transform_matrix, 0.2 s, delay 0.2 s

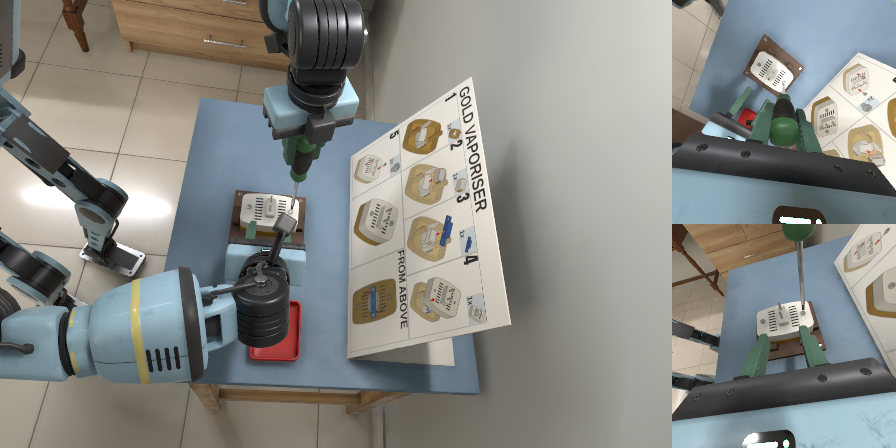R 570 47 93, -30 76 -58, 93 36 0, 42. L 579 120 229, 0 0 -100, 71 71 0, 29. Camera 689 -266 758, -3 49 -87, 91 38 18
right matrix: -0.208 0.931 -0.299 0.570 0.538 0.364 0.760 0.047 0.816 -0.003 -0.577 0.093; gripper: 0.042
left matrix: -0.706 0.708 -0.001 0.579 0.708 0.706 -0.005 0.120 -0.003 -0.004 -1.000 0.229; gripper: 0.029

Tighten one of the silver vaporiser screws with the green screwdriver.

right matrix: -0.208 0.931 -0.299 0.570 0.539 0.364 0.760 0.047 0.816 -0.003 -0.577 0.093
left matrix: -0.986 -0.165 -0.003 0.578 -0.165 0.986 -0.009 0.118 0.004 -0.008 -1.000 0.230; gripper: 0.000
